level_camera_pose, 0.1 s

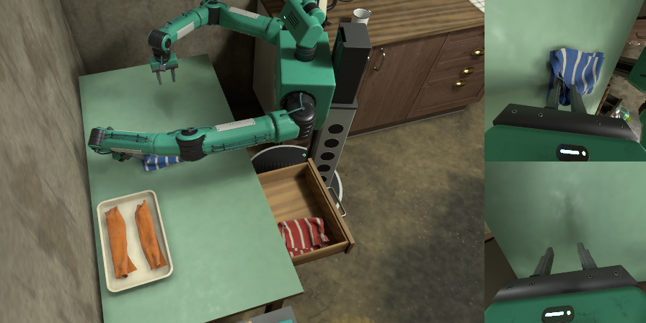R -305 1205 1343, 1 100 1, -95 1 -31, 48. L -369 1307 1005, 65 73 23, 69 -69 22, 20. Base. Camera 2139, 2 80 60, 100 -2 0
R424801586501600501405501469048 L408827501565573523569431522020 B500500500

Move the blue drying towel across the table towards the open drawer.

L406826501562576521572435523020
